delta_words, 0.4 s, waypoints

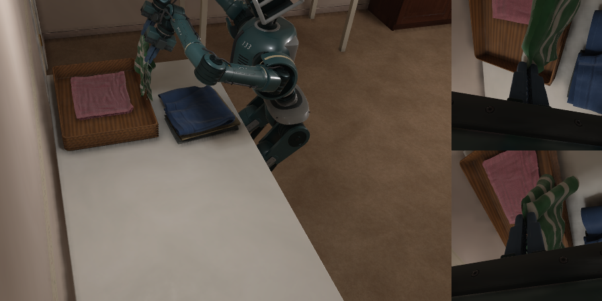R -257 1037 1864, -47 88 -10, 86 48 18, 4. L -219 1037 1664, -46 88 -9, 87 47 18, 3. Base. Camera 2097, 5 66 75, 100 -7 0

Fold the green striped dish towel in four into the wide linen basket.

R right 0 open 2 L right 0 tipaway 0 close 3 B500500500
